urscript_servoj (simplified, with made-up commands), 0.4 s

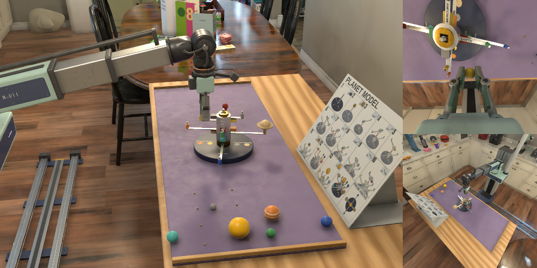R joints 1 101 142 144 0 -101 -1, 784 -12 165, 0 -1 -100, 0 -100 1, 21. Torso joints 612. Camera 594 -1371 819, 12 88 -47, 99 -14 -2
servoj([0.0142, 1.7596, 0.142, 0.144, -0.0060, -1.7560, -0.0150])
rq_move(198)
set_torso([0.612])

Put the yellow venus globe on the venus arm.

servoj([-0.0682, 1.7674, 0.141, 0.143, -0.0012, -1.7654, 0.0679])
rq_move(254)
